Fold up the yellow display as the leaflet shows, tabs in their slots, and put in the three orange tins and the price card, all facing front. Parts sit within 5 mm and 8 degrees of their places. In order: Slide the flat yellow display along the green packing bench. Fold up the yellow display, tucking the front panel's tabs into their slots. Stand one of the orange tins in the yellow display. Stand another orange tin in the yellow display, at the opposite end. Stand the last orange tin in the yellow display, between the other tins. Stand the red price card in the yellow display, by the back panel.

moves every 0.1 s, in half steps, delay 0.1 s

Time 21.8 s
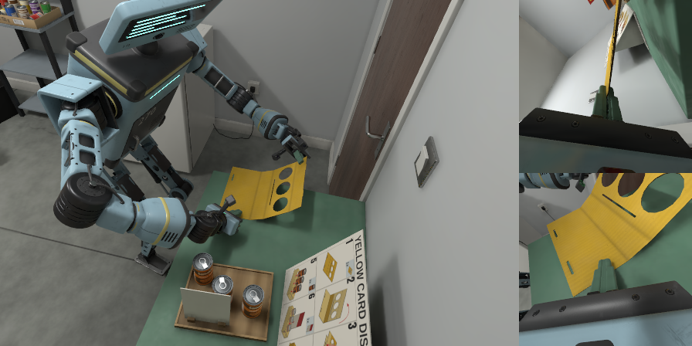C545 R498726423546556569583500444000e413650367 L552696459507470405577562486001e494709566

L465472503494502462500
L463476505494502462500
L465476503494502462500
L463478505492502463500
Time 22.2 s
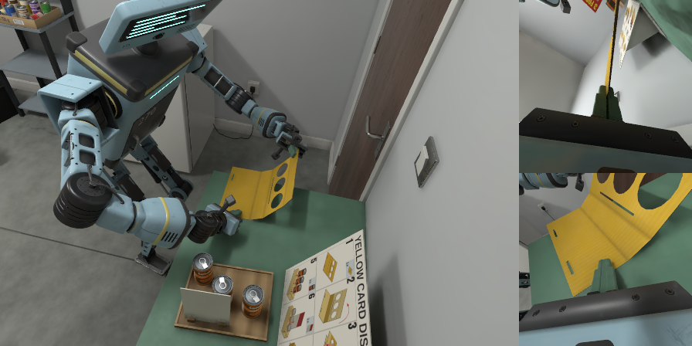C545 R498726423546556569583500444000e413650367 L545690460498465406591538484001e492710568

L463480505492502463500
L463484505494500462500
L463484505494500462500
L463488505492502463500
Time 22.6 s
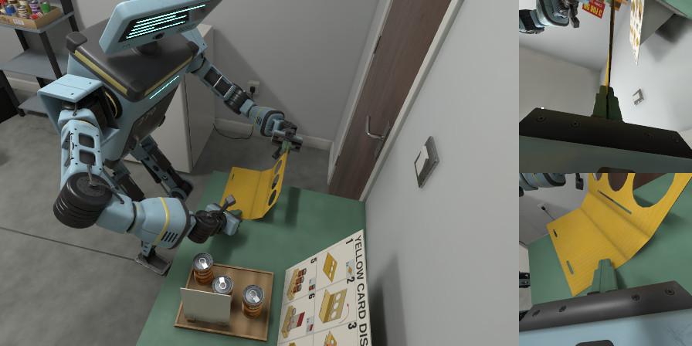C545 R498726423546556569583500444000e412650367 L537685461487463408598510482001e491712569

L463490505492502463500e490510498
L462492506492500463500
L462494506492500463500
L464496506494500462500
